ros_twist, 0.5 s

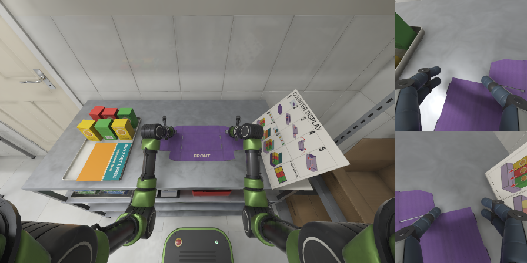R 655 -244 868, 60 -33 -73, -22 -94 25, 75, tips 0 -47 145, 12 45 147, -12 45 147. L 655 202 868, 60 33 -73, 21 -95 -25, 75, tips 0 47 145, 12 -45 146, -12 -45 146. Base. Head 0 50. Camera 109 0 1535, 64 0 -77, 0 -100 0

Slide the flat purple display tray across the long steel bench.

right_twist: {linear: {x: -0.210, y: 0.062, z: 0.004}, angular: {x: 0.00, y: 0.29, z: 0.00}}
right_gripper: {position: 0.077}
right_thumb: {thumb_x: 0.000, thumb_y: 0.000, thumb_z: 0.000}
right_index: {index_x: 0.000, index_y: 0.000, index_z: 0.000}
right_middle: {middle_x: 0.000, middle_y: 0.000, middle_z: 0.000}
left_twist: {linear: {x: -0.211, y: 0.061, z: 0.003}, angular: {x: 0.00, y: 0.28, z: -0.02}}
left_gripper: {position: 0.075}
left_thumb: {thumb_x: 0.000, thumb_y: 0.000, thumb_z: 0.000}
left_index: {index_x: 0.000, index_y: 0.000, index_z: 0.000}
left_middle: {middle_x: 0.000, middle_y: 0.000, middle_z: 0.000}
cmd_vel: {linear: {x: 0.000, y: 0.000}, angular: {z: 0.000}}
head: {pan: 0.00, tilt: 0.00}
